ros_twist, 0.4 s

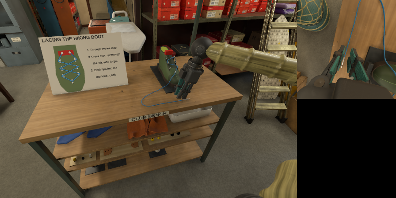R 593 -384 47, 3 24 -97, 99 -13 0, 18. Camera 130 -32 472, 72 -28 -63, -36 -93 0

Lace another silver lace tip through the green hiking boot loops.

twist: {linear: {x: 0.001, y: 0.006, z: -0.025}, angular: {x: 0.00, y: 0.00, z: 0.00}}
gripper: {position: 0.018}
